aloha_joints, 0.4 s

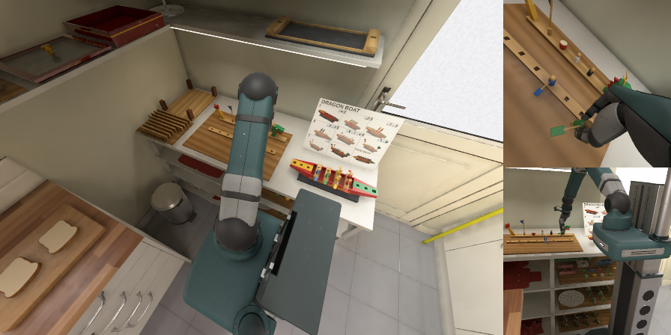R joints 76 48 94 21 12, 220 -544 921, 4 34 -94, 7 -94 -34, 7, tips 15 31 124, 16 60 126, 7 44 65. Torso joints 730. Base. Head -65 55. Camera -30 107 1671, 24 -52 -82, -91 -42 0
[1.323, 0.842, 1.638, 0.358, 0.204, 0.07, 0.015, 0.031, 0.124, 0.016, 0.060, 0.126, 0.007, 0.044, 0.065, 0.730, 0.000, 0.000, 0.000, -1.134, 0.961]

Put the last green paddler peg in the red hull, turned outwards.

[1.331, 0.818, 1.629, 0.588, 0.766, 0.00, 0.015, 0.038, 0.122, 0.017, 0.052, 0.124, 0.007, 0.045, 0.062, 0.730, 0.000, 0.000, 0.000, -1.134, 0.961]
